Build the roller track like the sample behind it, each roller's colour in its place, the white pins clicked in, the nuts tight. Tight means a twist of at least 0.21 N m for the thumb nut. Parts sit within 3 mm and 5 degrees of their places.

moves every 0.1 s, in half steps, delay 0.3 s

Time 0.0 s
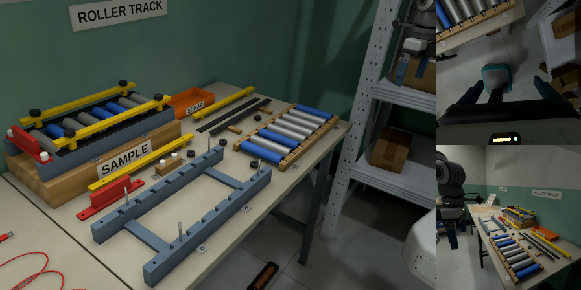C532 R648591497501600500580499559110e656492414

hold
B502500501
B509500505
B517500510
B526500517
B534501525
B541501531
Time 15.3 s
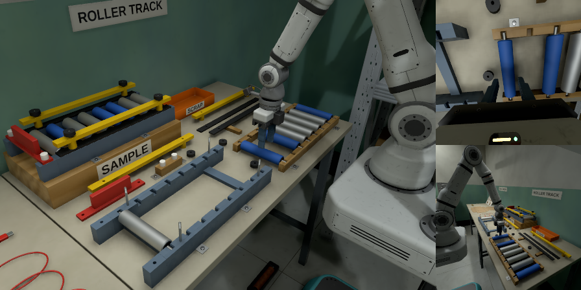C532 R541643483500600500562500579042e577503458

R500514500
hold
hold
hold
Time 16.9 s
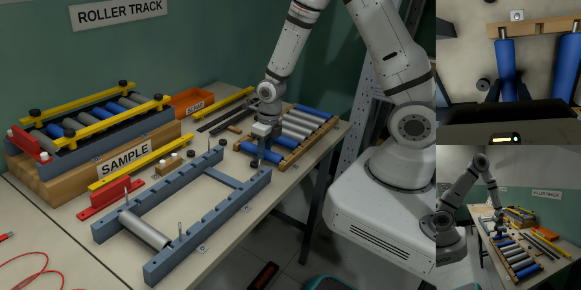C532 R541653483500600500561500579033e569509463

R455402447
R441426425
R427454408
R421472402
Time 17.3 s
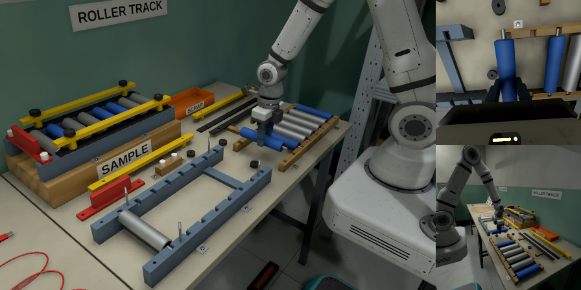C532 R539636481500600501561500579033e581500453

R419488398
R418496397
R417502395
R418502397
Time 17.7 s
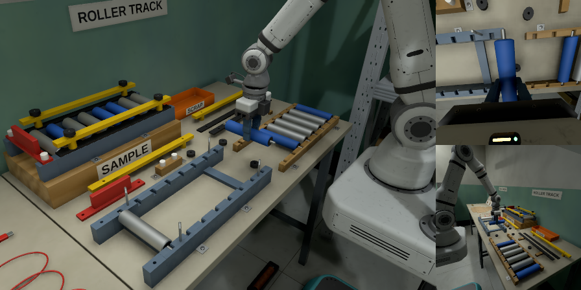C532 R525625464500600501561499579033e582497443

R418502397
R418502397
R416502396
R416502398
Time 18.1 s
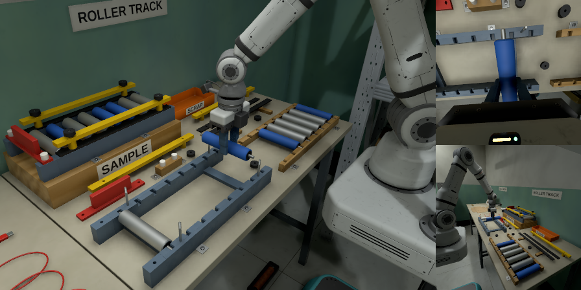C532 R508624444500600501561499579033e573500435

R418504397
R419510398
R424526403
R432544414
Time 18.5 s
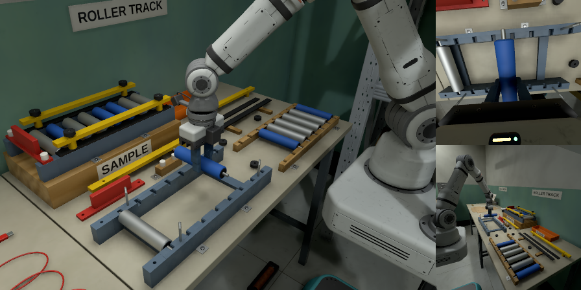C532 R491624424500600501561499579033e562506426

R451560440
R470566466
R488556486
R497538495
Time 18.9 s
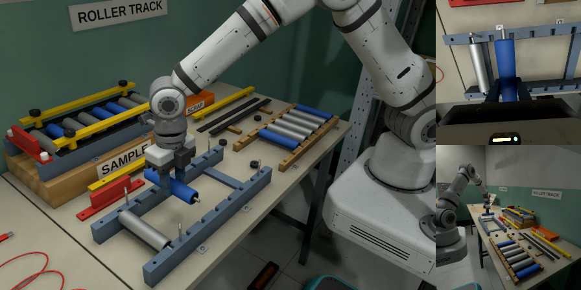C532 R475629405500600501561499579033e550517417

R500518500
R501506502
hold
hold
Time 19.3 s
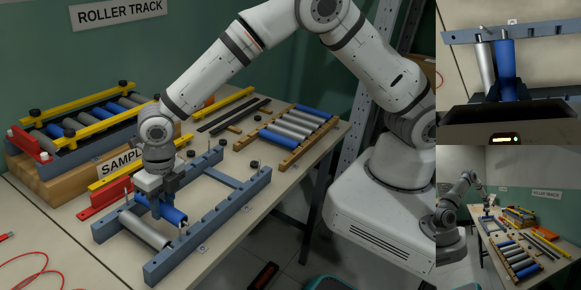C532 R471640400500600500561500579033e544525414

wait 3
R500510500
R500522500
R500530500
R501528502
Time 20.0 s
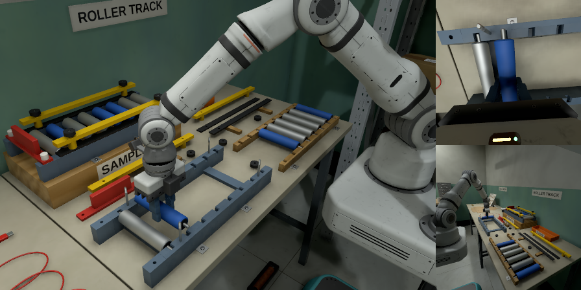C532 R471641400500600500561500579033e543525414

R501520502
R500514500
R500510500
hold
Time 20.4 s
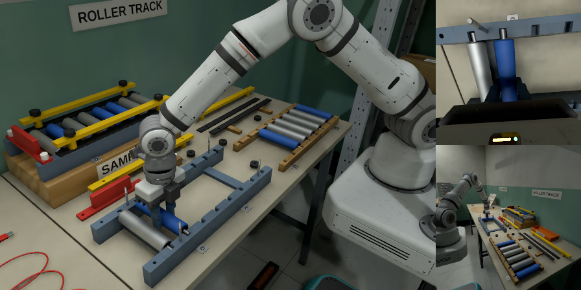C532 R471646400500600500561500579033e541528413

hold
R500500500500500500510
R500500500500500500509
hold
hold
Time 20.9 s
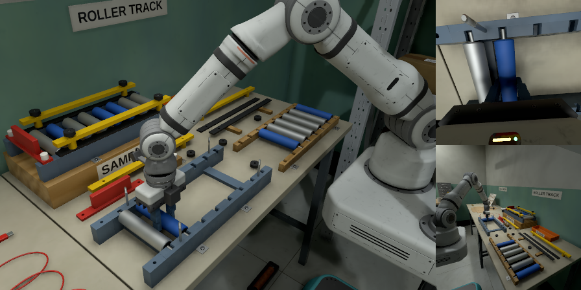C532 R471648400500600500561500579033e540529413

hold
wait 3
R503464501
R508430510
R531422540
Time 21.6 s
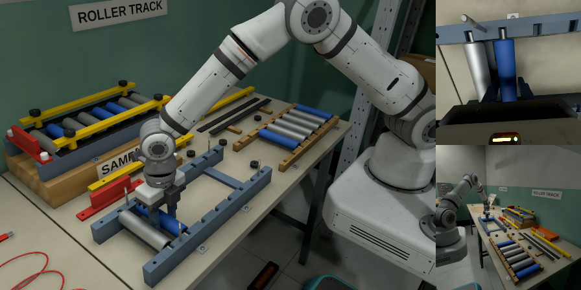C532 R471648400500600500561500579042e540529413

R559446575
R578472601
R585488609
R587498612
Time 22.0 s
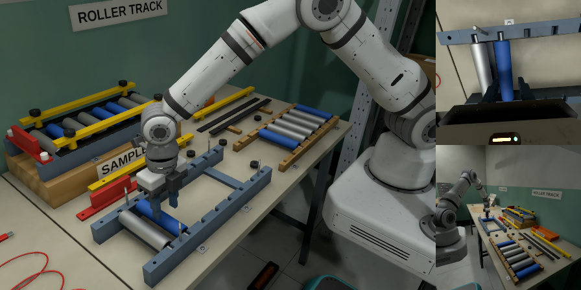C532 R474638403499600500561500579042e546522416

R586500610
R588500611
R588500611
R588500611
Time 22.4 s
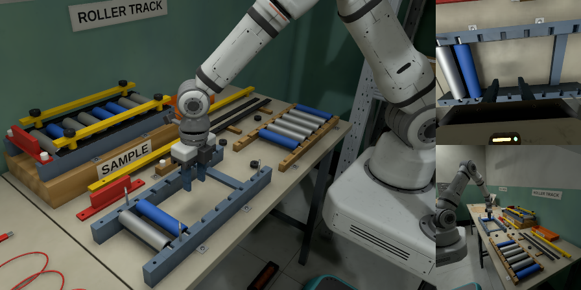C532 R491634424499600500561501579042e557511426

R586500610
R586498610
R586500610
R587500612
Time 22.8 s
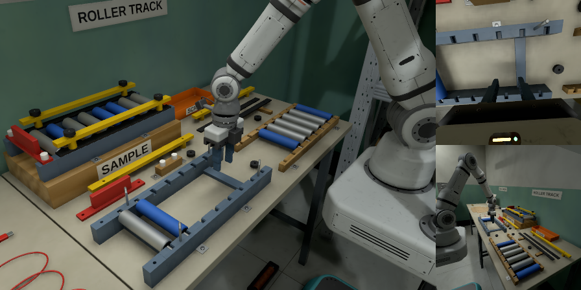C532 R509635446499600500561501579042e567504437

R587500612
R587500612
R587500612
R585500613
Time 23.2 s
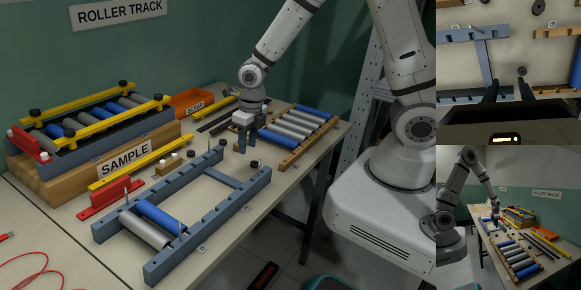C532 R527635467499600500561501579042e576500447

R585500613
R584500611
R582502608
R572504595
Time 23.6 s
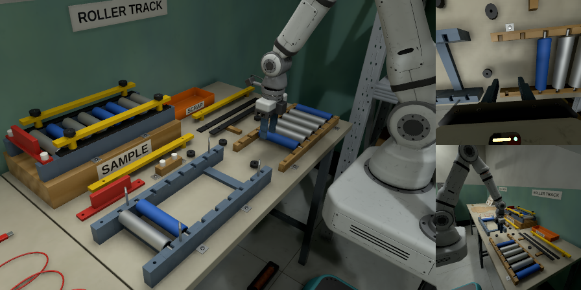C532 R545634489499600500561501579042e585499457

R559508579
R540516551
R520522528
R506516511
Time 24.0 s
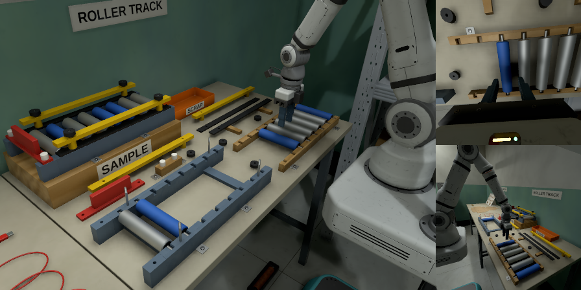C532 R562635509499600500561501579042e592500466

hold
hold
R500500500
hold
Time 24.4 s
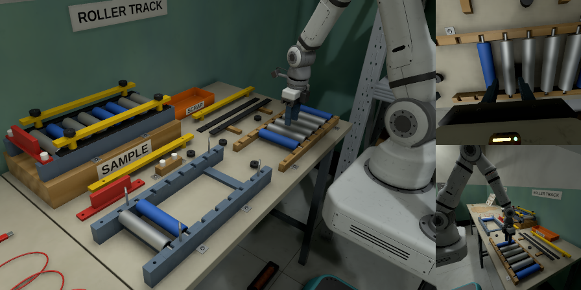C532 R568638516500600500561500579042e593502472

R500500500500502500500
hold
hold
R500526500
R500550500
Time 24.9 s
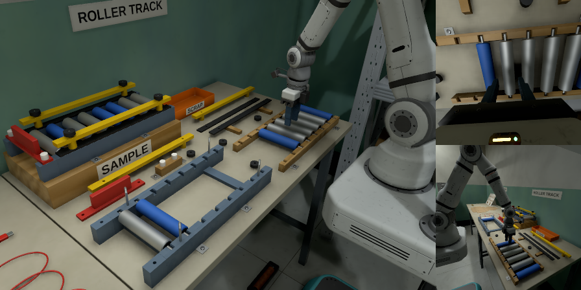C532 R568638516500600500561500579042e593502472

R500566500
R501560502
R502546499
R500530500
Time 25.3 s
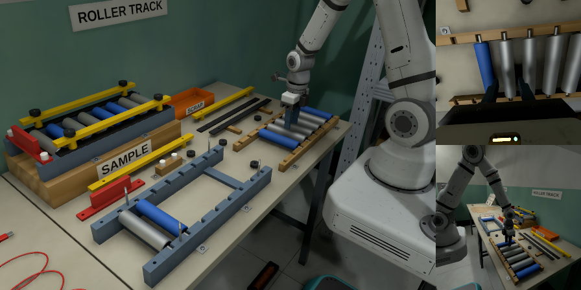C532 R568643516500600500562500579042e591505476

R500514500
hold
hold
hold
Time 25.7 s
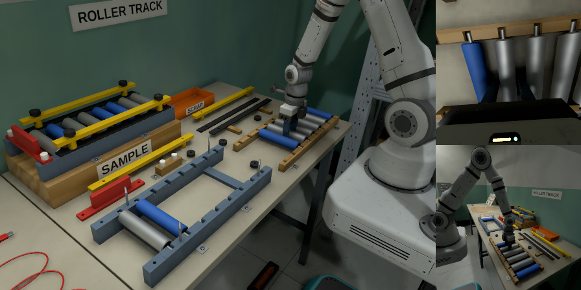C532 R568653516500600500562500579042e587510482

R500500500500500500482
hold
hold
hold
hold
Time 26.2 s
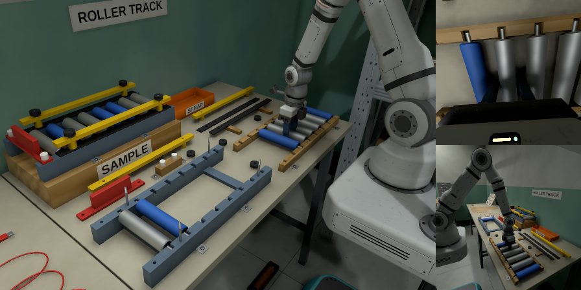C532 R568653516500600500562500579041e587511483

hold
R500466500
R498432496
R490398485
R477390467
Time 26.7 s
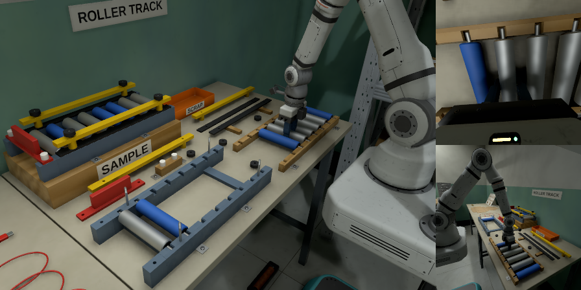C532 R568654516500600500562500579033e587511483

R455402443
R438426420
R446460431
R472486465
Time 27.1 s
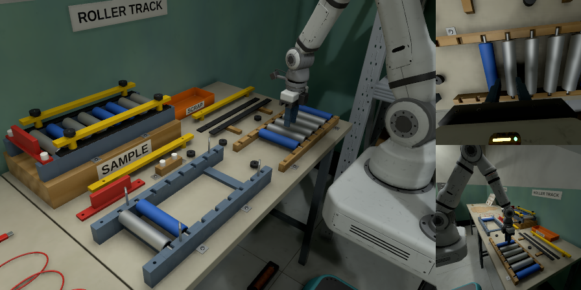C532 R565636514500600501562500579027e593501470

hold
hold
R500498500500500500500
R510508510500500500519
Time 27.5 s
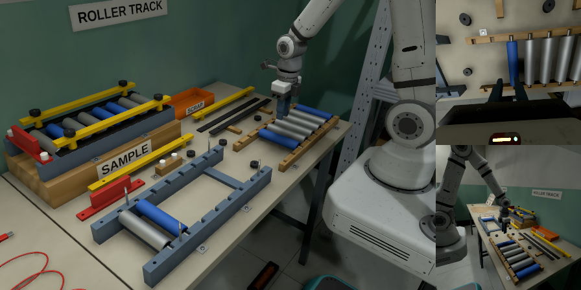C532 R556626502500600501562499579024e594496457

R527526533
R541544555500500500500
R546550564
R542544557
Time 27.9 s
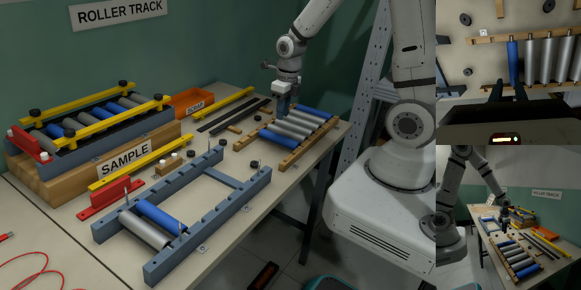C532 R556627502500600501562499579024e594496458

R534532541
R520518523
R508508510
hold
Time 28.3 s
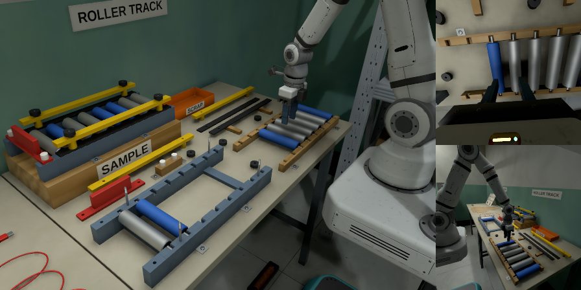C532 R565636513500600500562500579043e593501469

R500500500
hold
hold
hold
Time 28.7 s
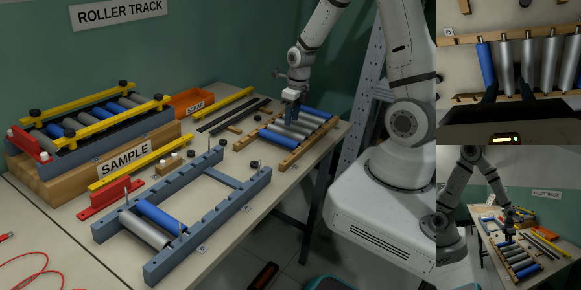C532 R568638516500600501562499579043e593502472

hold
R500524500
R499550498
R499566498
R499560498
R502546499
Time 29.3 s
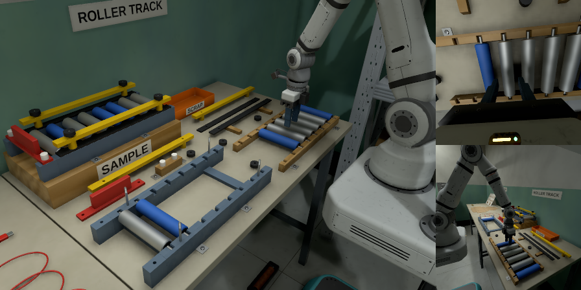C532 R568641516500600501562499579043e593503473

R502530499
R500514500
hold
hold
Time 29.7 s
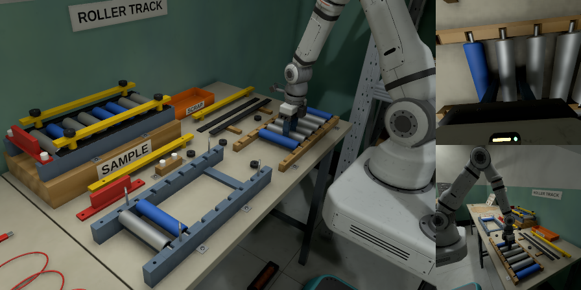C532 R567652516500600500562499579043e587509481

R500500500
hold
R500500500501500502481
hold
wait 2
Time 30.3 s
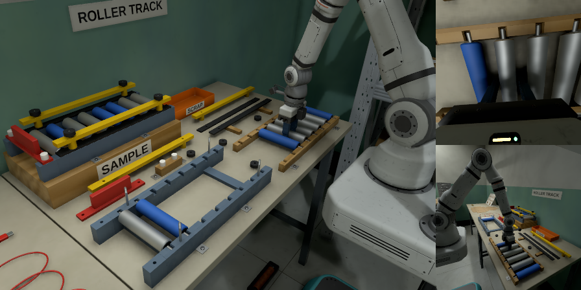C532 R567653516500600501562499579043e587510483

hold
hold
hold
hold
